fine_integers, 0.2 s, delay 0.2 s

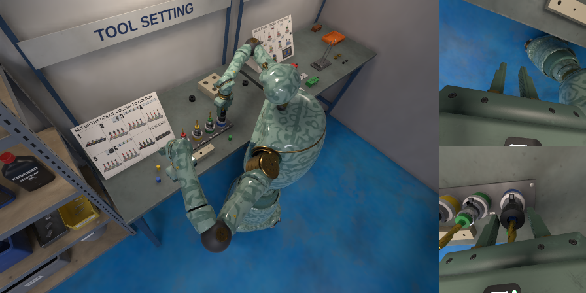R 359 -158 128, 1 0 -100, -38 -92 0, 52. L 353 354 242, 0 0 -100, -43 -90 0, 24. Base. Camera 133 690 1069, 14 -54 -83, -94 -34 7
35880,-15814,12829,-30775,6141,-113,5207,35309,35422,24204,-30643,6897,77,2363,0,0,0

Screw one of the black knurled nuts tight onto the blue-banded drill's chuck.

35834,-15777,12799,-30777,6199,-113,3139,35309,35412,24211,-30642,6896,75,2363,-17,-17,-4
